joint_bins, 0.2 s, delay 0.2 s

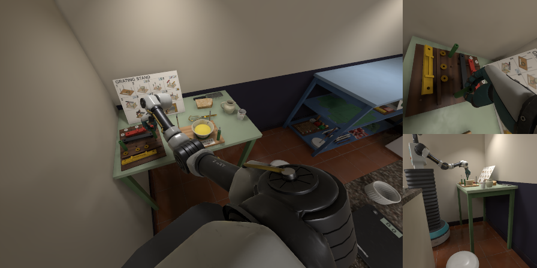R joints 49 -3 57 21 -77 -40, 657 -131 978, 0 -1 -100, 74 67 -1, 10, tips 15 36 124, 24 61 125, 6 61 125, -10 41 57, -21 41 52. Torso joints 449. Base. Head -36 49. Camera 57 -48 1548, 53 -39 -75, -59 -81 0

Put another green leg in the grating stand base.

118 139 157 123 113 143 0 128 128 128 128 128 128 128 128 128 128 129 128 128 128 128 128 128 128 128 128 128
